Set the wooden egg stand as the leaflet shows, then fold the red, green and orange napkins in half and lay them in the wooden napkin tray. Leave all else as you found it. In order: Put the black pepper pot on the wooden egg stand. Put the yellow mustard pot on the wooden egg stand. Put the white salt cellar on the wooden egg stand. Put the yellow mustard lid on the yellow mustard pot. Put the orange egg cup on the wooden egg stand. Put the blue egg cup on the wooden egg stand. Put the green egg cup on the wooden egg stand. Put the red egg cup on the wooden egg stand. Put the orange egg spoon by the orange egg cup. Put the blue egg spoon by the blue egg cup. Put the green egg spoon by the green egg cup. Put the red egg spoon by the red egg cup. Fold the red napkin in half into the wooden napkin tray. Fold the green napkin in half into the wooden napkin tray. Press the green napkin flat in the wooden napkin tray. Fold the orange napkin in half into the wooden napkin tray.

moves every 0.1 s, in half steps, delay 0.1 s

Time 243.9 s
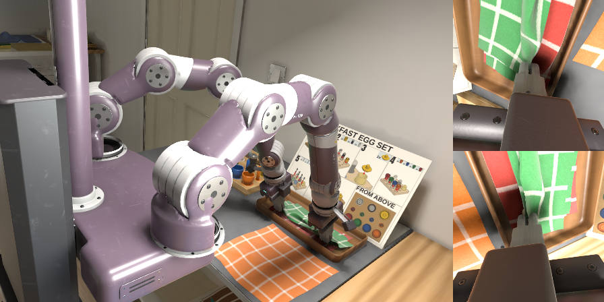C524 R593658469529592524571462559003e548547429 L564659503530592525429539441002e504553476

hold
R498498500500500500512 L498498500500500502512
hold
hold
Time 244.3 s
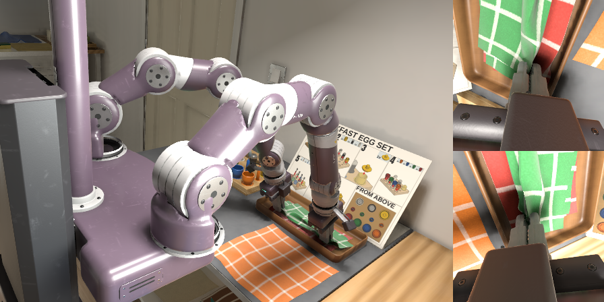C524 R593658469529592524571462559015e548547429 L564659503529592525429538441015e504553476

Re504498506 L498498498e498502500
hold
hold
hold
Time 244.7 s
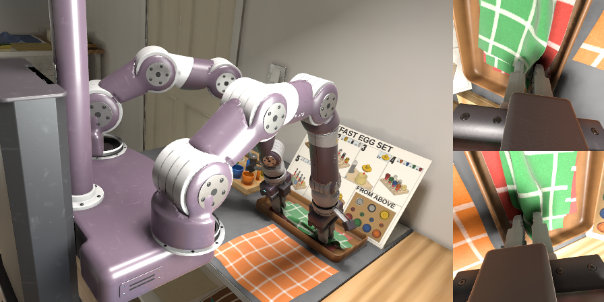C524 R593658469529593524571462559015e549547429 L564659503529592525428538442014e504553476

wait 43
R496496498 L496496498
R494494497502500498500 L494494497500500498500
R492488495 L492490495
R489484493 L489484491502500498500
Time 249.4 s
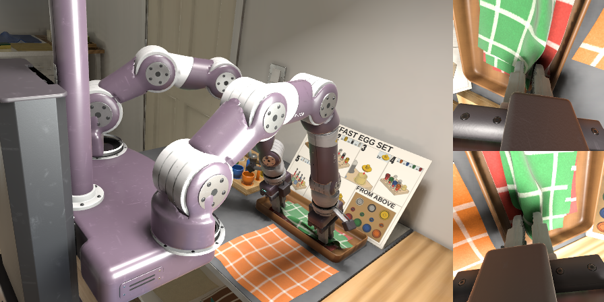C524 R593657468530592525571461559015e548546429 L564658503530592525429539442014e504552476

R485482491500500498500 L487482489
R485482489 L485482489
R485482489 L485482491e496480494
R485482491 L485482489e496480494
